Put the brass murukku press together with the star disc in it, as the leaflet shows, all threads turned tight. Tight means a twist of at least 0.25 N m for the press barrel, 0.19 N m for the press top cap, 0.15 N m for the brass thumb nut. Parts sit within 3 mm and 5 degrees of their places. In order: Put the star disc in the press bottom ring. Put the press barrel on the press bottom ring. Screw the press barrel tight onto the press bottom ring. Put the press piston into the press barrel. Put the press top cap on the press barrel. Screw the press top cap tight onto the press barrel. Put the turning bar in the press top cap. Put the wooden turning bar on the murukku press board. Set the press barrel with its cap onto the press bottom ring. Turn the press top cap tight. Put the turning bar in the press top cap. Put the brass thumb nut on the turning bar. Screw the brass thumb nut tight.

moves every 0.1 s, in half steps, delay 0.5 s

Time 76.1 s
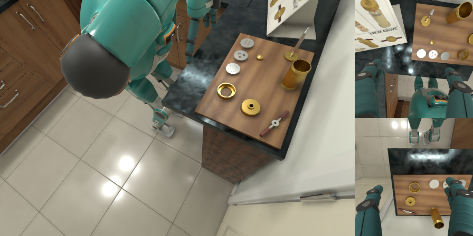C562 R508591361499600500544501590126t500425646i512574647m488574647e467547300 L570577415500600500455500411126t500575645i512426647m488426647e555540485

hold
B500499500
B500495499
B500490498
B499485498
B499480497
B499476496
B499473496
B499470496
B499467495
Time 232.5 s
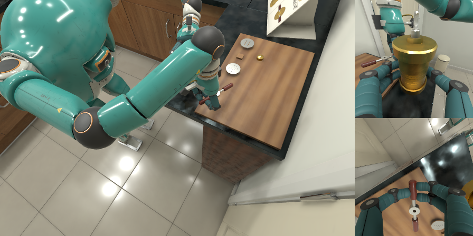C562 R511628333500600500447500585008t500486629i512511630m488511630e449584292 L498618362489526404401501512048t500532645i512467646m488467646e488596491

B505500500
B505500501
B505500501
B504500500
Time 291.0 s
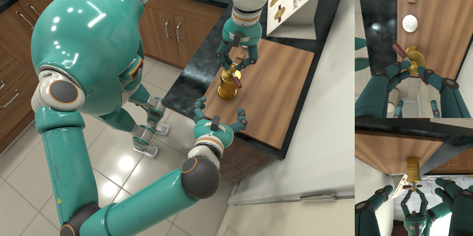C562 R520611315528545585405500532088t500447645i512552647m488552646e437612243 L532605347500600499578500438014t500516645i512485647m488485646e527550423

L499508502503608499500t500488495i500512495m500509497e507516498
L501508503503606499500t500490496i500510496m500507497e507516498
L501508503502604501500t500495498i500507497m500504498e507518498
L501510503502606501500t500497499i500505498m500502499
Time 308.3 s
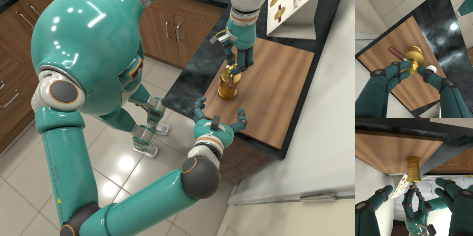C562 R520611316528545585405500532088t500447645i512552647m488552646e437611243 L532605348500600499466501594015t500516645i512484646m488484646e533566421

R517500538i500488500m500488500 L502500501500492500500t500501500i500499500m500499500
R517500544t500509500i500488500m500488500 L502498501500484500500t500502500i500498500m500497500
R517502544i500488500m500488500 L501500498500450500500t500503500i500496500m500496500
R515500541500498500500t500504500i500488500m500488500 L501500498498412499500t500503500
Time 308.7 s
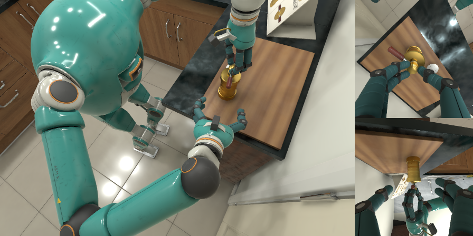C562 R520611316528545585405500532087t500448645i512552647m488551646e438612244 L531605348500600500467500594015t500516645i512484646m488484646e533566421

R513500536t500509500i500495500m500495500e526494511 L500500500497394501500t500503500i500497500m500498500e494482504
R512500532t500511500i500495500m500495500 L500500500499390502500i500499500
R510500527t500503500 L498498499500390500500
R507502523t500508498i500490498m500490498 L498500499500398500500t500501500m500499500
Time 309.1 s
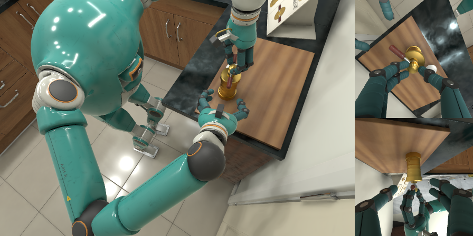C562 R524611325528545585405500532061t500459645i512537647m488537646e444613246 L532605348500600500450500587019t500519646i512482646m488482646e533565421

R504500514t500501500i500499500m500499500 L500500500498436499500t500501500i500499500
Rt500510499i500494499m500494499 L500500500500476500500
Rt500501501i500503501m500503501 L500500500500496500500m500499501
Rt500500501
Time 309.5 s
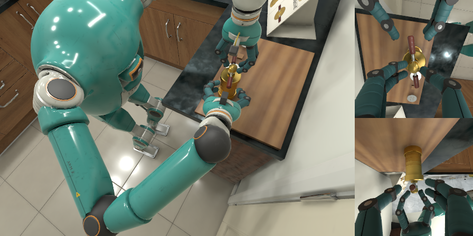C562 R526611333527545585405500531045t500468645i512530647m488530647e450612249 L532605348500600501403500523024t500521646i512479646m488480646e532562421

Rt500501501i500497501m500497501 Lt500496500i500504500m500503500
Rt500511500i500488500m500489500 L499504497500504500500t500495500i500510500m500505500
Rt500512500m500488500 L497506497500508500500t500495500i500505500m500505500
Rt500502499i500498499m500498499 L498506499500508500500t500499500i500505500m500505500
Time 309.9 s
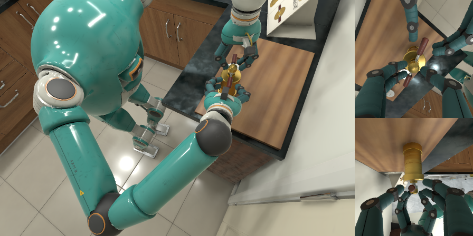C562 R527611334527545585405500531034t500474644i512525646m488525646e451612249 L532605348500600500400500494026t500522646i512478646m488479646e531561421

Rt500509497i500492498m500492498 L500506500500508500500t500501500i500500499m500505500
Rt500517493i500486495m500486495 L500506500500508500500t500495499i500504499m500503499
Rt500523490i500481493m500481493 L500504500500508500500t500485494i500510496m500508496
Rt500517492i500487494 L500502500500508500500t500477490i500516494m500513494
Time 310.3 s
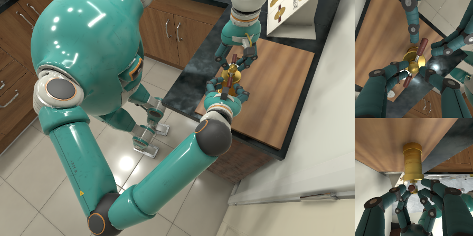C562 R527611334527545585405500531021t500481645i512518647m488518647e451612249 L531605347500600500400500497019t500519646i512483647m488482647e532561421

Rt500511495i500491497m500491497 L500502500500508500500t500476488i500518493m500516493
R501500498t500509497i500493498 L500500500500514500500t500477489
Rt500508497m500493498 L502500501500518500500
Ri500494498 L502500501500512500500
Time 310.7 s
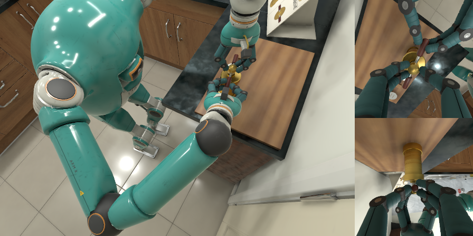C562 R527611334527545585405500531004t500489642i512510644m488510644e451612249 L531606347500600500400500503016t500518646i512484646m488485646e532562421

Rt500505498i500495498m500495498
Rt500503499i500497499m500497499
Rt500501500i500498499m500498500
Rt500499500i500500499m500499500 L500500500500502500500
